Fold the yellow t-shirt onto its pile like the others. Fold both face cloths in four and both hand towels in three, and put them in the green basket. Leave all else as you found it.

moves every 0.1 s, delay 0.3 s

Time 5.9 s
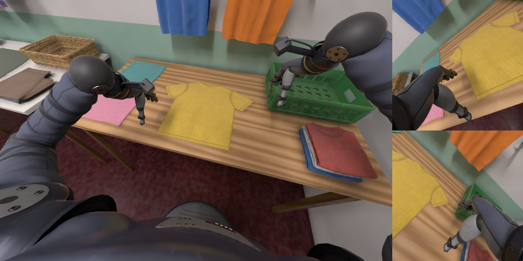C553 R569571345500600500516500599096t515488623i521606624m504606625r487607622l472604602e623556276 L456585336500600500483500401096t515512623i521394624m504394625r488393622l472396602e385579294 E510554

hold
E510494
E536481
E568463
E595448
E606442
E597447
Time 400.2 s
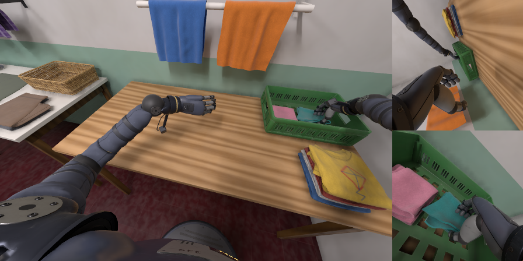C548 R657615378503599511523488596050t515514624i521579625m504579625r488579621l472582609e614548282 L507584367542531585410500544052t515487624i521420625m504419625r488419622l472417609e406601299 E514548

R499498498499500500500e502498499
hold
hold
hold
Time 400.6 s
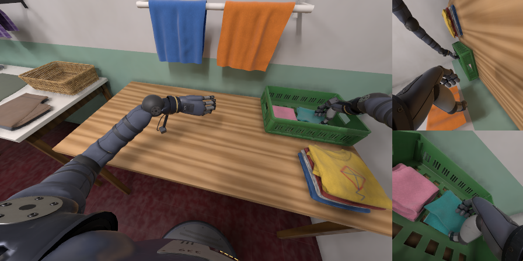C548 R656613376502600508524492597051t515514624i521580625m504580625r488580621l472583609e616546280 L507584367542531585410500544052t515487624i521420625m504419625r488419622l472417609e406601300 E514548

hold
R500499500
R500494499e500495500 L500495499e500495499
R500486499e500487500 L500486499e500486499
R500479500e500480500 L500479499e500480500
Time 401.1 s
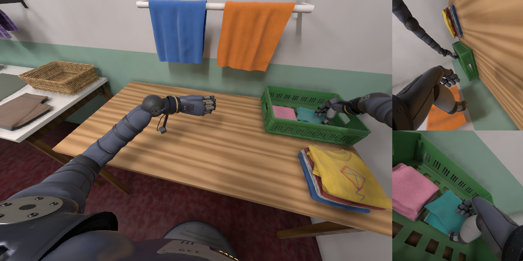C548 R656614375502600507524492597051t515514624i521580625m504580625r488580621l472583609e616547280 L507585367542531585410500544052t515487624i521420625m504419625r488419622l472417609e406601299 E514548

R500476499e500478500 L500476500e500478501
R499477500e500478500 L500477500e500478501
R500481500e500481501 L500481500e499480499
R500489500e499488501 L500489500e499486497
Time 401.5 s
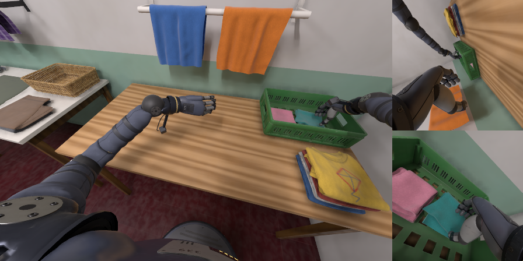C548 R656613375502600507524492597051t515514624i521580625m504580625r488580621l472583609e616545280 L507584366542531585410500544052t515487624i521420625m504419625r488419622l472417609e406600300 E514548

hold
L500500500
hold
hold
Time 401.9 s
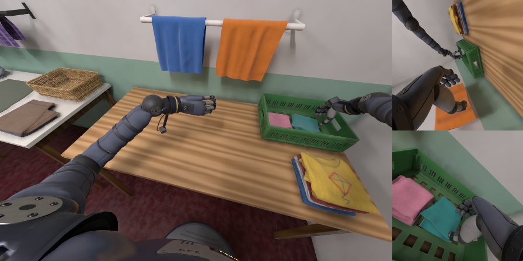C548 R656615375502600507524492597051t515514624i521580625m504580625r488580621l472583609e616548281 L507585367542531585410499544052t515487624i521420625m504419625r488419622l472417609e406602299 E514548

hold
R499494499 L502498506503498498500
R499488499502500500500t500502500l500499500 L505496513506496497500t500499500r500501500l500501500
R498483498504499499500t500501500i500499500m500499500e511485486 L507495519509493496500t500495500i500503500m500501500
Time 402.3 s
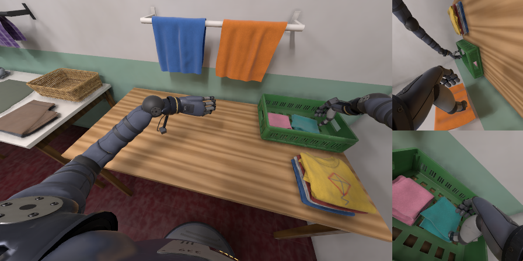C548 R656614375502600507524492597051t515514624i521580625m504580625r488580621l472583609e616547280 L507585366542531585410500544052t515487624i521420625m504419625r488419622l472417609e406602299 E514548

R497480497504498499500i501500500m500500501r500499500e511484483 L509494524512491495500t500499500i500502500m500502500r500501500l500501500
R497480498505498499500i500499500m500499500e510486485 L510495524514491495500t500496500i500502500r500501500
R497483499505498499500 L508496521514492496500t500500499m499500500l500501500
R496488499504499499500m500499500 L507499517512492502500t500501500m500501500
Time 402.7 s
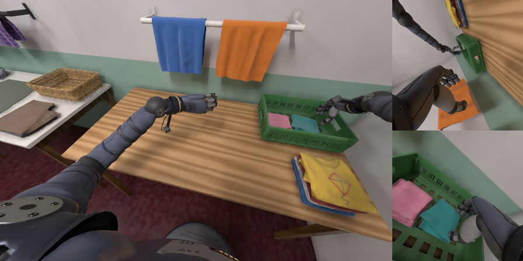C548 R656609375503599511523488597050t515515624i521580625m504580625r488580621l472582609e620541275 L509583373536520591407500537049t515484624i521421625m504420625r488420622l472418609e413606299 E514548

R497491499503499498500t500501500r500499500l500499500 L507501515509492508500m500501500r500501500
R497492499502498498500t500505500i500498500m500499500 L507500513508492512500
R498493499502498498500t500500501i500500501 L507501512508492513500t500499500i500501500r500501500l500501500
R498494499503499498500t500499500i500499500 L507501511508492513500t500499500
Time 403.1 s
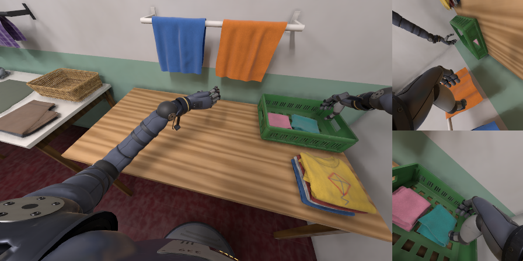C548 R654602375504598518521481596049t515515624i521579625m504579625r488580621l472582609e622536271 L512581383525502597403494525047t515484624i521422625m504421625r488420622l472419609e422611300 E514548

R498495499503499498500t500499500 L506501510508492513500r500501500
R497495499503499498500 L506501510508492513500m500501500
R497496499502499498500t500501500r500499500l500499500 L506502509507492513500m500501500
R498495499502499498500m500499500 L506502509507492512500e520502502
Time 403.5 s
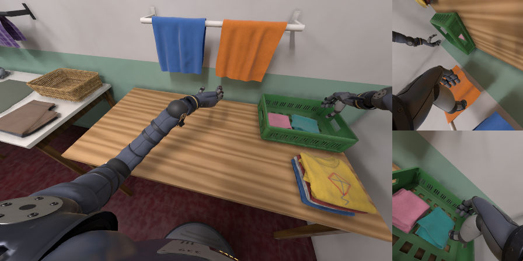C548 R653599374507597522518477596047t515516625i521578625m504578625r488579621l472581609e623534268 L515582388513494599404472511047t515484624i521423625m504422625r488421622l472420609e431611302 E514548

R498496499503498498500m501500500 L506502509508493512500r500501500l500501500e520502501
R497496499503498498500m500499500 L506501508508493513500t500499500
R497495499503499498500 L505502508507492513500
R497495500503499498500i500499500 L505503509507492512500t500495500i500503500m500501500
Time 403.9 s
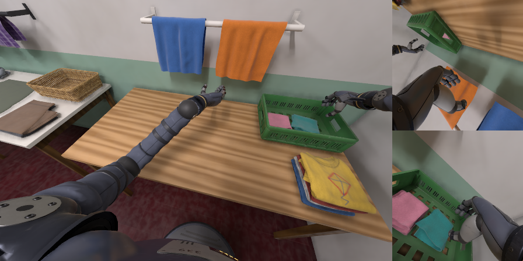C548 R652597374510596526515473595046t515516624i521578625m504578625r488578621l472580609e624532266 L517582393503484599411454495046t515484624i521423625m504423625r488422622l472420609e439612304 E514548

R497496500502498498500t500501500i501500500r500499500l500499500 L505503509508493513500t500499500i500501500m499500500l500501500e510494506
R497495500502498498500t500505500i500498500m500499500 L505502510508494513500t500496500i500503500m500502500e503489511
R496494499503498498500t500501500i500500501m501500500 L503503510508494513500t500501500i500499500m500501500e500487513
R495495499504498498500i500499500m500499500 L502503510509496513500i500499500
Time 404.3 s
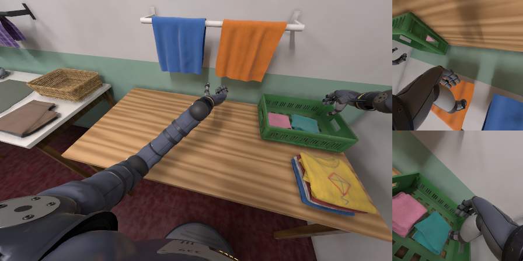C548 R651595374512594531512468594046t515516624i521577625m504577625r488578621l472580609e625530265 L519583397496472596424439479042t515482624i521424625m504423625r488423622l472421609e446610306 E514548

R496495499504498498500 L503503511509497514500i500499500r500501500
R496494499503498498500 L504504511508498514500
R496495499503498498500r500499500l500499500 L504504511508498514500
R496495500504498498500 L502505511509498514500
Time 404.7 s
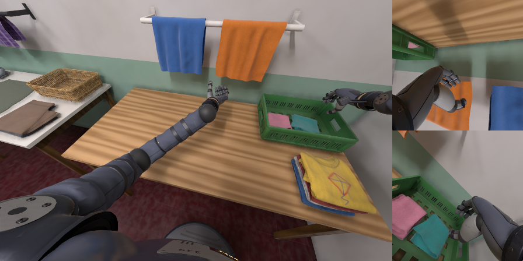C548 R650593374514592536508463592043t515518624i521576626m504576625r488577621l472579609e626529262 L520583401496459591440428465042t515482624i521424625m504424625r488423622l472421609e447606310 E514548

R495495500503497497500t500501500 L502505510509498514500
R495494500503497497500 L502506510508497514500
R495494500504497498500 L503506511508497514500
R495494500504497498500 L503505511509498514500
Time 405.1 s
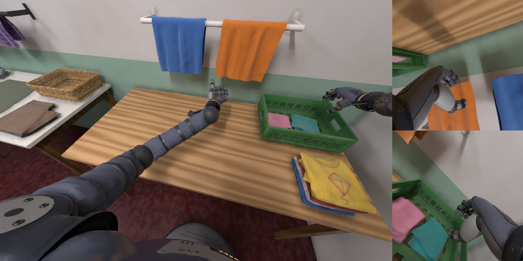C548 R648591374516590541504458591043t515518624i521576625m504576625r488576621l472578609e627528260 L522585406503447585458422453043t515482624i521424625m504424625r488424622l472421609e449604312 E514548

R495495500503498498500l500499500 L502505510509498513500t500499500i500501500r500501500l500501500
R495495500502498499500i500499500m500499500 L501505508506498510500
R496497500502498499500 L500502505504499507500
L500501502
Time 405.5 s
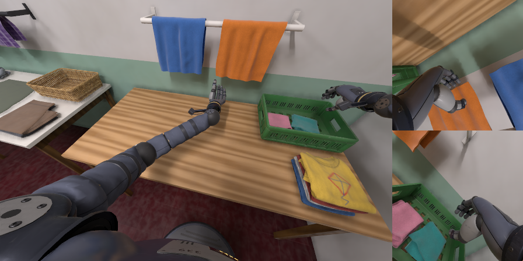C548 R646588375517587547498453588043t515518624i521576625m504576625r488576621l472578609e627528258 L524587411513438577478422441043t515482624i521424625m504424625r488424622l472421609e452602313 E514548

R500500500500500500500 L500501500500500501500
L500500500
hold
hold
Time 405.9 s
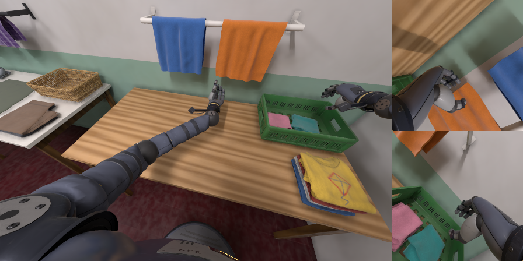C548 R645587375517585549496451587042t515518624i521575625m504575625r488576621l472578609e628528257 L524588413517435574485424437041t515481624i521425625m504424625r488424622l472422609e452601314 E514548

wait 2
R499500500
R497500502500499498500
R495500503501497496500
R493500505501496495500
